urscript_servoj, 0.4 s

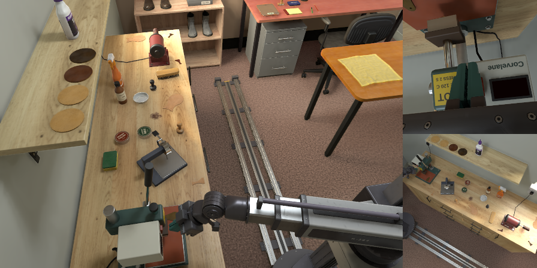R joints 17 53 55 16 -47 -23, 666 -149 191, 71 -1 -71, 1 100 0, 1. Torso joints 710. Base. Camera 615 199 1077, -8 -64 -76, -99 15 -2
servoj([0.2950, 0.053, 0.055, 0.2745, -0.8231, -0.3990])
rq_move(252)
set_torso([0.710])
set_base([0.000, 0.000, 0.0000])

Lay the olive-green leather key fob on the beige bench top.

servoj([0.4491, 0.052, 0.054, 0.4535, -0.8204, -0.6278])
rq_move(124)
set_base([0.000, 0.000, -0.0002])
